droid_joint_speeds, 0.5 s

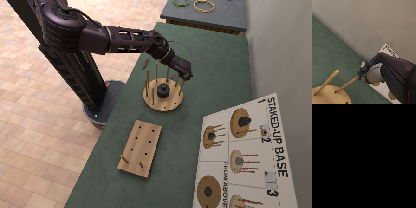R joints 73 54 -102 91 18 -46 89, 601 -280 162, 26 -6 -97, 95 -19 26, 0, tips 13 33 105, 20 41 105, 6 47 106, -8 35 51, -18 34 46. Torso joints 777. Base. Camera 518 -707 628, -5 51 -86, 99 11 1

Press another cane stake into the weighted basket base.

[-0.07, -0.03, 0.01, -0.04, -0.09, 0.00, 0.05, 0.99, 0.000, 0.000, 0.000, 0.000, 0.000, 0.000, 0.000, 0.000, 0.000, 0.000, 0.000, 0.000, 0.000, 0.000, 0.000, 0.000, 0.000, 0.000, 0.000]
